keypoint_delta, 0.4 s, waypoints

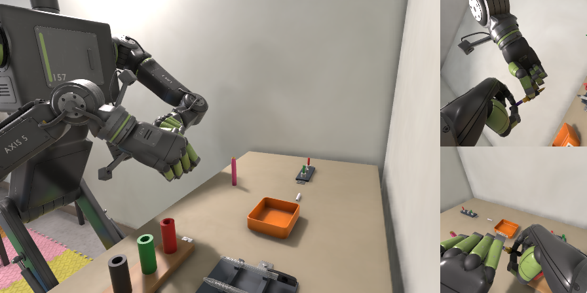R -87 183 479, 19 83 53, 94 1 -35, 0, tips 16 36 106, 19 55 107, 6 45 63, -10 43 56, -22 41 51. L -74 150 517, 92 33 -23, -16 83 53, 0, tips 19 -37 107, 19 -53 108, 7 -45 63, -10 -43 56, -22 -42 51. Base. Camera 1087, -1 27 96, 100 4 0

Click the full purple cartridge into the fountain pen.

R500500501500500498500500498t503516492i504484488m500499500r500500500l501499500 L501498504500503502501495498t501484490i503516488m500499498r499499498l500500499 B500500500
